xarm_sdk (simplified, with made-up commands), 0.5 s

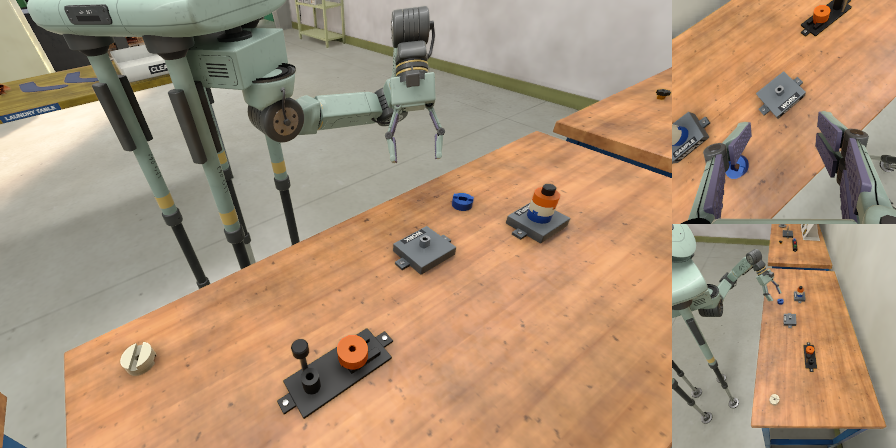R 597 -78 163, 23 -54 -81, -96 -25 -10, 75. Camera 723 -723 519, -34 69 -63, 92 39 -7
arm.set_servo_cartesian([597.1, -78.1, 163.1, -172.9, -35.0, -79.4])
arm.set_gripper_position(531)

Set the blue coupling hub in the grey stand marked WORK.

arm.set_servo_cartesian([697.6, -9.6, 125.1, -178.1, -33.3, -57.5])
